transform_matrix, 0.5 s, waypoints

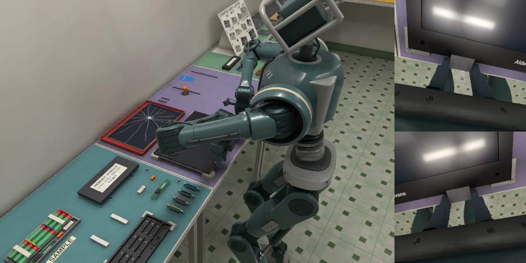R 245 -120 39, 1 -1 -100, -8 -100 1, 35. L 260 79 37, 1 0 -100, -8 -100 0, 35. Base. Camera -58 1031 937, 33 -73 -60, -92 -40 -1
right matrix: 0.997 -0.080 0.006 0.245 -0.080 -0.997 -0.008 -0.120 0.007 0.008 -1.000 0.039; gripper: 0.035
left matrix: 0.997 -0.080 0.006 0.260 -0.080 -0.997 0.002 0.079 0.006 -0.002 -1.000 0.037; gripper: 0.035
base: 0.000 0.000 0.000

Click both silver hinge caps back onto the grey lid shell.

right matrix: 0.997 -0.080 0.001 0.245 -0.080 -0.997 -0.007 -0.120 0.001 0.007 -1.000 0.042; gripper: 0.000
left matrix: 0.997 -0.077 -0.004 0.259 -0.077 -0.997 -0.001 0.080 -0.004 0.001 -1.000 0.039; gripper: 0.000
